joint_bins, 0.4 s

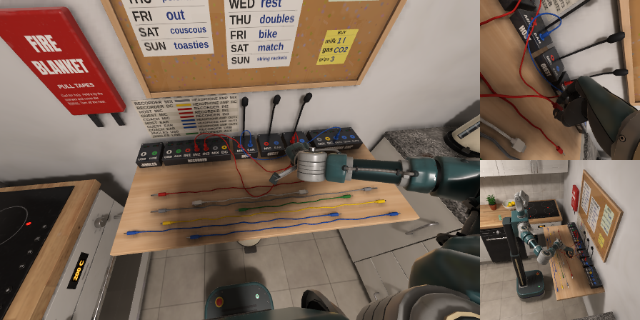R joints 81 68 -109 124 19 -68 63, 500 -275 1010, 15 -40 -90, 98 16 9, 2, tips 14 34 124, 16 59 124, 7 44 66, -10 42 58, -21 41 53. Torso joints 827. Base. Head -7 52. Camera 127 -14 1542, 62 -7 -78, -12 -99 0

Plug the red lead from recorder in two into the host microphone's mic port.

134 105 126 102 130 144 127 0 128 128 128 128 128 128 128 128 128 128 128 128 128 128 128 128 128 128 128 128 128
